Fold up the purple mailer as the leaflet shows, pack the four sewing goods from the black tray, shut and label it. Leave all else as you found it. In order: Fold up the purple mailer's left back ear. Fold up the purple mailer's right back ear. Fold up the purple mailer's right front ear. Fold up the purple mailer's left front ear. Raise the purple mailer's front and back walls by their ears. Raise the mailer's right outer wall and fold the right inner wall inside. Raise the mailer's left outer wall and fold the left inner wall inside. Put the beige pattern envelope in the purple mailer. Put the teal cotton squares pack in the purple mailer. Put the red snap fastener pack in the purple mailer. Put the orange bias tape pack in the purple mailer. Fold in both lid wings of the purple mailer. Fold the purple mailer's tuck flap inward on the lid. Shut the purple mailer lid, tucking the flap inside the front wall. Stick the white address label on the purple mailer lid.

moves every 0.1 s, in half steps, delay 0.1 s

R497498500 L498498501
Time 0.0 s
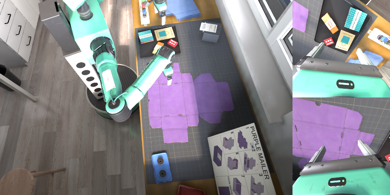C565 R509752394499600499465500594110e451698322 L505726493500600499465501594110e461683574

B499498497
B498491488
R497498500 B496482475
B494474463
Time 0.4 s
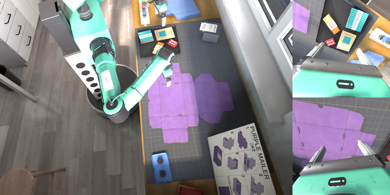C565 R507752390499600499467501594110e449697320 L506726489500600499467501595110e462683571

B491466452
L496498498 B489459442
B488454434
B486450428
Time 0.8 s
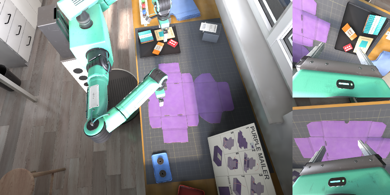C565 R495752355499600499482500598110e429697298 L508726453500600499482501598110e477683545

B485447424
B484446422
B484446421
B485448424
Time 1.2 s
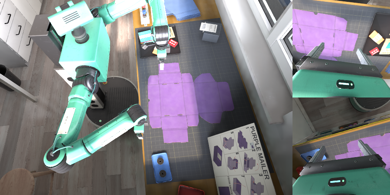C565 R472753314499600500502500600110e391697269 L504726408500600499502501600110e493683499

B486451428
B488455435
B489460443
B492467453
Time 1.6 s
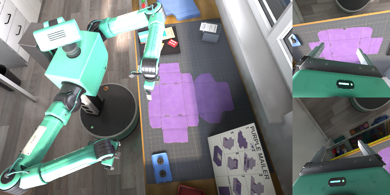C565 R434752273499600500525500597110e350698250 L487726357500600500525500597110e498683453

B494475464
B496484476
B498493489
hold
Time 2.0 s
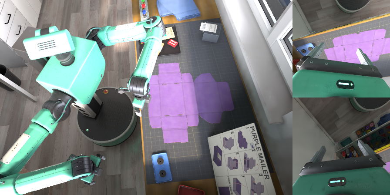C565 R416753259499600500534500594110e327698243 L477726337500600500534500594110e496684429

hold
hold
hold
hold
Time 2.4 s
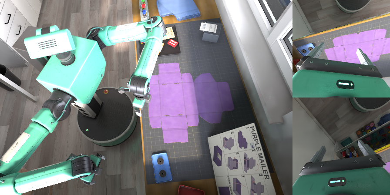C565 R417752260499600500534500594110e326698243 L477726338500600499534501594110e496684428

hold
hold
E504500
E522501
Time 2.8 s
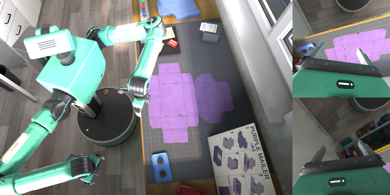C565 R417752260499600500534500594110e326698243 L477726338500600499534501594110e496683428

E550502
E583503
E613504
E636504
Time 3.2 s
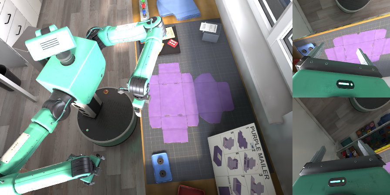C565 R417752260499600500534500594110e326698243 L477726338500600499534501594110e496683428

E650505
E652505
E643505
E623504
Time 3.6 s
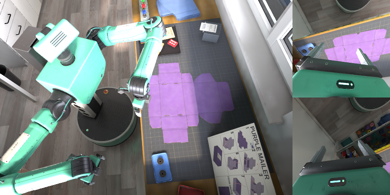C565 R417752260499600500534500594110e326698243 L477726338500600499534501594110e496683428

E594503
E559502
hold
hold
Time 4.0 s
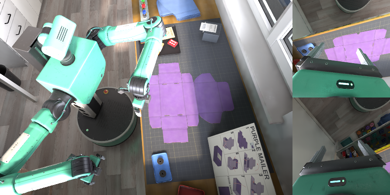C565 R417752260499600500534500594110e326698243 L477726338500600499534501594110e496683428

L498498502
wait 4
L498498502
L494500500498498504500
L488500497495494508500e502504502
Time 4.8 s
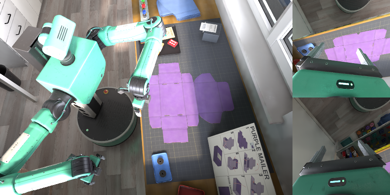C565 R417752260499600500534500594110e326698243 L477726337499600499534501594110e496683428

L481500492491490513500e502502506
L473498490489486517500e503504508
L467496487486482523500e505506510
L460492481484478529500e505506512
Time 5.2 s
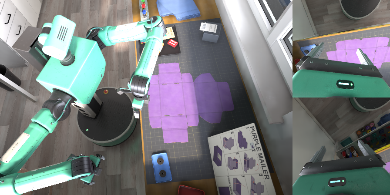C565 R417752260499600500534500594110e326698243 L473726335489599492526510596110e497684429

L456488478483474534500e507510515
L452482474481470540500e507512517
L452472472482464546500e508512521
L451460470484460551500e508512523
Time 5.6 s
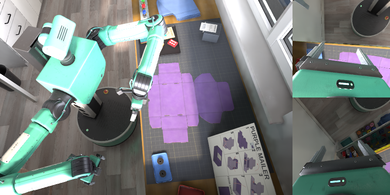C565 R417752260499600500534500594110e326698243 L463723329467591475500526596110e498685433

L453448468485456559500e510514525
L461438465488450567500e510516527
L473426464490446573500e508516529
L487418463492444579500e509518531
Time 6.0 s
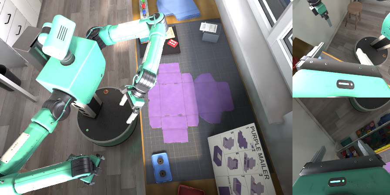C565 R417752260499600500534500594110e326697243 L455712322443566451456525586110e500687438

L503410464495444585500e509518531
L525406466499442590500e509520533
L550406472502440596500e509524535
L572412478504440602500e507522538
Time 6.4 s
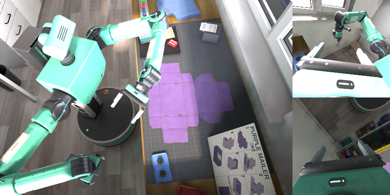C565 R417752260499600500534500594110e325698243 L458693314440526425420484558110e501690446

L597424486505440608500e507524538
L618440494507442612500e505522538
L633462505507442614500
L644488518507442614500
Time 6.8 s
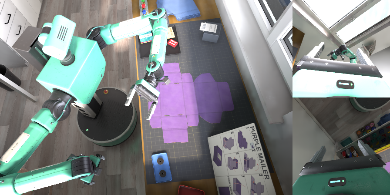C565 R417752260499600500534500594110e325698243 L480678311471493405442422523110e502694454

L649516534507440614500
L648542548507440614500
L638568563505440614500
L625590576505438612500
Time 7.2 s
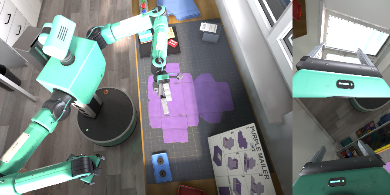C565 R417752260499600500534500594110e325698243 L508682317515493401507401508110e502697463

L606606592507436608500e495510539
L583614605507434606500e493504539
L558618618507430604500e491500541
L534618624508430600500e491500537
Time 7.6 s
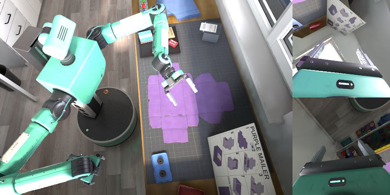C565 R417752260499600500534500594110e325698243 L532708339554532422576442529110e502701472

L511606628508428594500e489496537
L488592625509430586500e487490537
L472576621510434575500e487490533
L461560614512436567500e487490533
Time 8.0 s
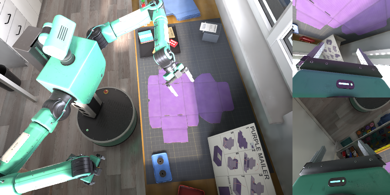C565 R417752260499600500534500594110e325698243 L534728362553568450576488564110e499700481

L455546606513440561500e488492527
L450532596512444553500e488492525
L447522587514450547500e488492523
L448514577515456541500e490494521
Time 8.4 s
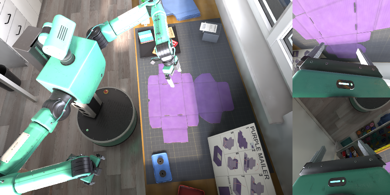C565 R417752260499600500534500594110e325698243 L525739384532591476541509591110e496699489

L451508566515462535500e491494517
L456504556514468529500
L464500547512474523500
L469498539510480519500
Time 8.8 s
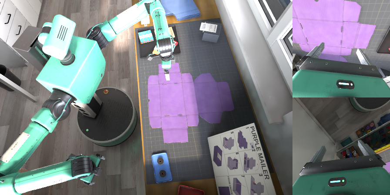C565 R417752260499600500534500594110e325697243 L513742400509599494508505600110e494698493

L476496528509486513500
L484496519507490509500
hold
L496498504
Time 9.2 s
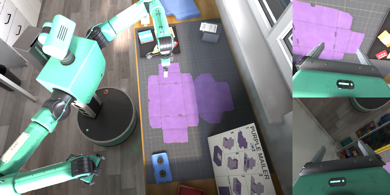C565 R417752260499600500534500594110e325698243 L509741405500600500498500600110e493697495

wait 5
L498498502
hold
hold
hold
R500500506502502498500
R507502513508506495500
R516502525515510493500
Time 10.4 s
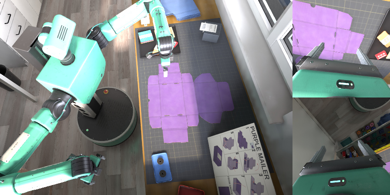C565 R417752260499600501535500594110e325698243 L509741405500600500498500600110e493697495

R525502534523514490500
R534502545531520487500
R543498555539524485500e511542489
R549490564547530484500e513548489
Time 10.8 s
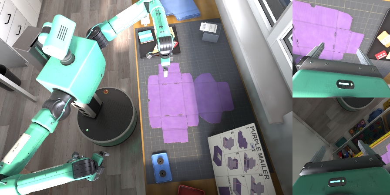C565 R422753267507598516544482588110e327702242 L509741405500600500498500600110e493697495

R558480573553534486500e519554486
R567466579561538489500e523558484
R575452582572540492500
R581436582580542497500
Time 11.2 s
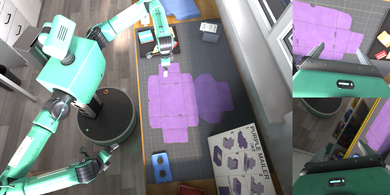C565 R435750282524584548559448561110e330713239 L509741405500600500498500600110e493697495

R585418577589542505500e549566486
R590402567595540512500e555560487
R593390557602538522500e567558490
R596382544609534531500e572558492
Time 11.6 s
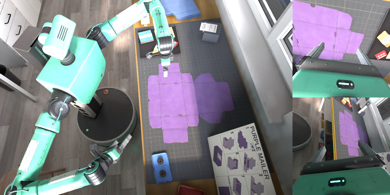C565 R453734298543544579572431500110e340726236 L509741405500600500498500600110e493697495

R599380532614528541500e584552495
R606386519615520553500e596546498
R613398511618512562500e602538502
R619414508618504570500e611528507
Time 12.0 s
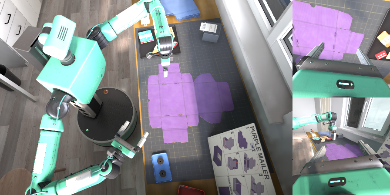C565 R475710305556491582580481444110e357736235 L509741405500600500498500600110e493698495

R625436512615498577500e617518512
R631460525611492585500e624508520
R630486543606488592500
R626510564598486598500
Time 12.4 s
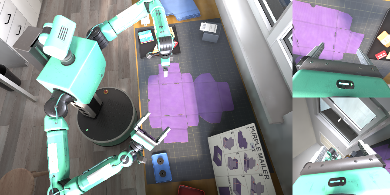C565 R498696307568465565569559459110e381740237 L509741405500600500498500600110e492697495

R615534585591486603500
R599554604583488607500
R580576612573494610500
R559594605564504613500e601446552
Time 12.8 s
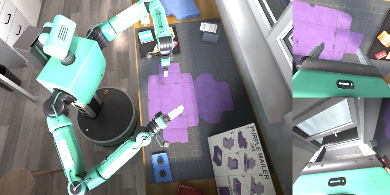C565 R524700321583481552508597524110e406733244 L509741405500600500498500600110e492697496

R539606585552516614500e584442549
R518604553537526607500e570436546
R502596522526534596500e554440542 Le502500498
R488584497515540587500e543446539
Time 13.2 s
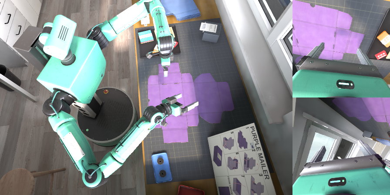C565 R537724342581536547441547566110e425721255 L509741405500600500498500600110e492698496

R477568484508540578500e535452533 Le502496496
R466554477502540570500e531460532
R458538475497538564500e527458530
R452530476495536559500e522462528
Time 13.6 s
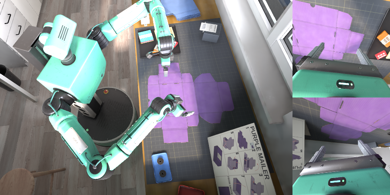C565 R533739340559575530448507585110e432711261 L509741405500600500498500600110e492697496

R452516478492536553500e520464528
R452508480492532547500e518464529
R452500480491528541500
R454496482491526535500
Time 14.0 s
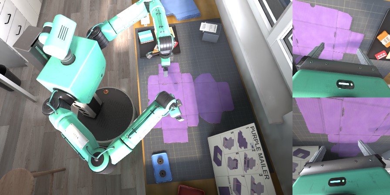C565 R523744335531594514472494596110e436702267 L509741405500600500498500600110e492697496

R459492485491524531500
R463490489490520527500
R469488491492514521500
R475490492493512517500e507484513
